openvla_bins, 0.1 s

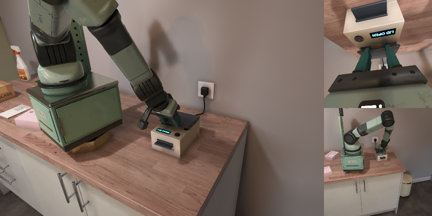R 35 46 791, 35 50 79, -85 -20 49, 40. Camera 513, -5 -89 -46

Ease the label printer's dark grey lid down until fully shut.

128 130 129 131 128 126 96
